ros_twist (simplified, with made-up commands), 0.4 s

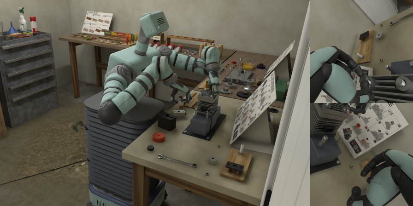R 420 -220 192, 0 0 -100, 91 42 0, 13, tips 14 21 91, 15 57 92, 5 37 63. L 509 -37 190, 1 -1 -100, -64 77 -2, 3, tips 15 -27 90, 15 -48 91, 5 -37 53. Base. Camera 817 -1274 694, -41 82 -41, 89 46 3

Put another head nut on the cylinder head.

right_twist: {linear: {x: 0.000, y: 0.001, z: 0.000}, angular: {x: 0.00, y: 0.00, z: 0.00}}
right_gripper: {position: 0.013}
right_thumb: {thumb_x: 0.000, thumb_y: 0.000, thumb_z: 0.000}
right_index: {index_x: 0.000, index_y: 0.000, index_z: 0.000}
right_middle: {middle_x: 0.000, middle_y: 0.000, middle_z: 0.000}
left_twist: {linear: {x: 0.000, y: 0.000, z: -0.006}, angular: {x: 0.00, y: 0.00, z: 0.00}}
left_gripper: {position: 0.000}
left_thumb: {thumb_x: -0.002, thumb_y: 0.000, thumb_z: 0.003}
left_index: {index_x: 0.000, index_y: 0.000, index_z: 0.000}
left_middle: {middle_x: 0.000, middle_y: -0.003, middle_z: -0.004}
cmd_vel: {linear: {x: 0.000, y: 0.000}, angular: {z: 0.000}}
